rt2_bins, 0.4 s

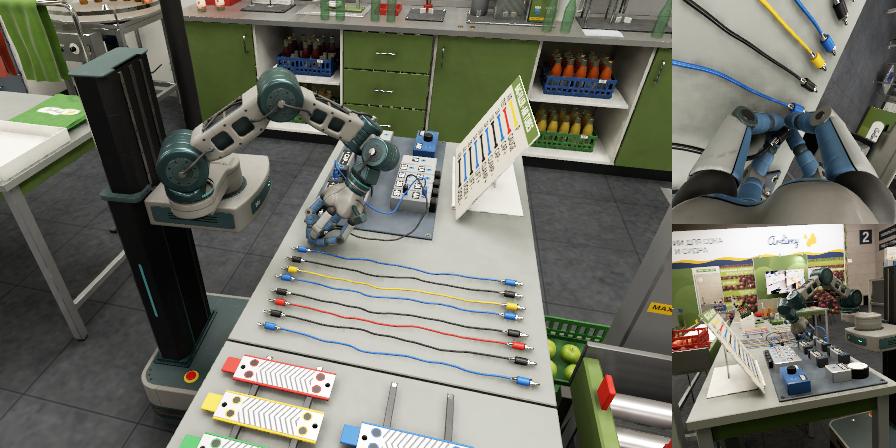R 364 -142 874, -56 -26 -79, -81 40 44, 8, tips 0 -13 155, 15 0 157, 0 14 156, -11 0 156. Base. Camera 572 -1043 1584, -14 80 -59, 99 17 -1

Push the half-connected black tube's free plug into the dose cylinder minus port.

0 128 128 131 128 128 128 237 128 125 128 131 128 128 128 131 129 124 128 128 128 128 128
